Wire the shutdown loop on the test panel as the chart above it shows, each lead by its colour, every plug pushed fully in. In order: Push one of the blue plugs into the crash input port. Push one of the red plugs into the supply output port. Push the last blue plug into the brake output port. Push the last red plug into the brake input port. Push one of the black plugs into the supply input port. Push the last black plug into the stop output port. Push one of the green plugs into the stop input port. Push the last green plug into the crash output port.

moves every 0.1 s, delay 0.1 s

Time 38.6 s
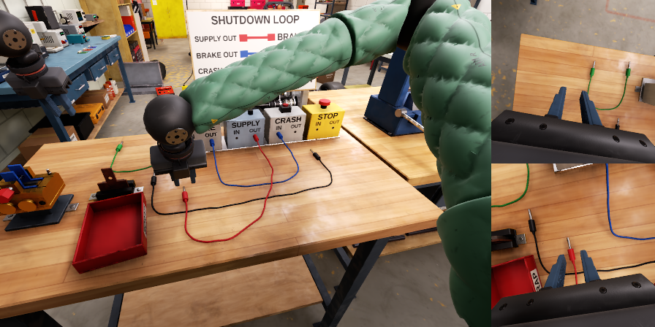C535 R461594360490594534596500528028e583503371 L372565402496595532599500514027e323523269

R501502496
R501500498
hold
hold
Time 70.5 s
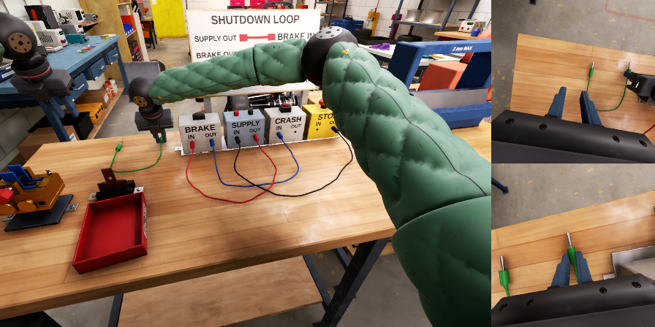C535 R423605432492594534597500523013e546522379 L374568403496595532599500514027e324524270

R507473484 L517528515501500500500
R509468478e505485496 L521532517
R511464473e508481495 L522535518501501501500
R513462469 L521535519
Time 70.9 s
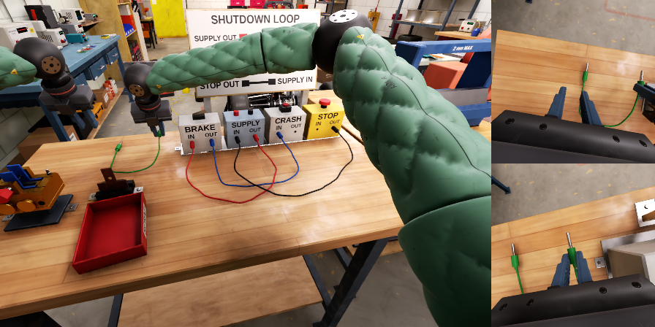C535 R426593425492594534597500523013e551515377 L382581410496594533599500513027e327528277

R514465469 L518531516501500500500
R515468469 L517528514
R515476472499501500500 L511516509e510510517
R515481476 L506507504e507505511
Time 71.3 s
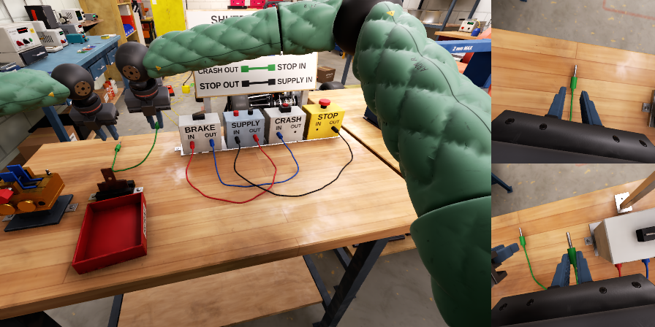C535 R431579412492594534597500523013e558505374 L389595417496594534599500513027e331534286

R512489483
R509494489
R505498495 L501499500
R502499498
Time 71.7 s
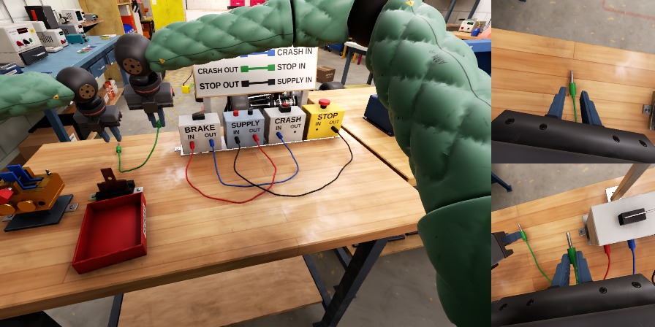C535 R435576406492594533597500522013e564502373 L389596418496594534599500513027e332534287

hold
hold
hold
hold
L501497498
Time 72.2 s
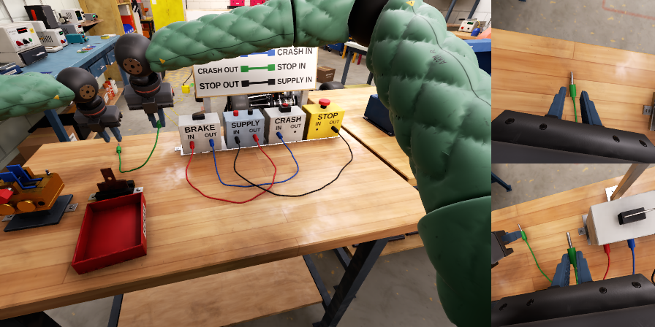C535 R435576405492594533597500522013e564502373 L389596418496594534599500513027e332534287

hold
hold
hold
L502499499500498500500
L503500498500495500500
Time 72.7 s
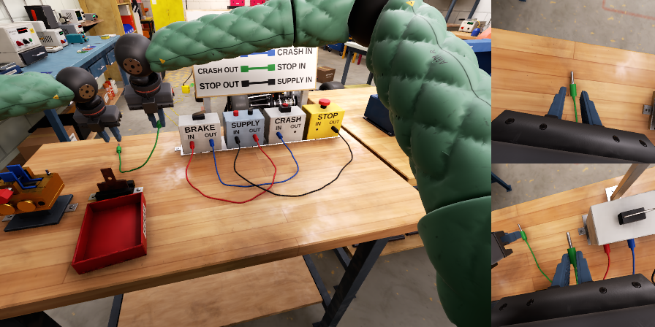C535 R435576406492594533597500522013e564502373 L389596418495594534599500514027e332534287

L504501496500491500500
L504501495501488501500
L505504496501486501500
L505506497500487500500
